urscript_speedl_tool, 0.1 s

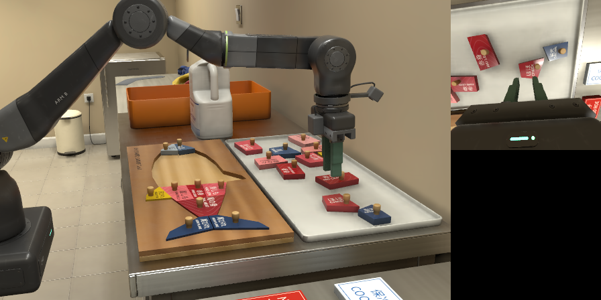R 210 332 933, 5 100 1, 20 0 -98, 27. Base. Camera 417, -1 30 95, 100 2 0

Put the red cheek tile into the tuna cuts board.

speedl(in_tool([0.037, 0.074, 0.070, 0.00, 0.00, 0.00]), a=5)
rq_move(191)
set_base([0.000, 0.000, 0.00])
